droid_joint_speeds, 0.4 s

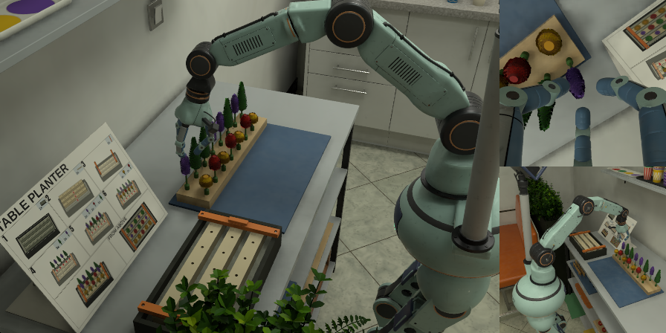R joints -12 40 71 5 52 -17, 642 157 180, 19 12 -97, 88 42 22, 34, tips 0 -25 146, 22 13 146, -22 13 147. Torso joints 309. Base. Camera 80 1215 981, 28 -76 -59, -94 -34 0

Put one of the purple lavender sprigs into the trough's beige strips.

[0.02, 0.02, -0.01, -0.02, -0.08, 0.18, 0.76, 0.000, 0.000, 0.000, 0.000, 0.000, 0.000, 0.000, 0.000, 0.000, 0.000, 0.000, 0.000, 0.000]
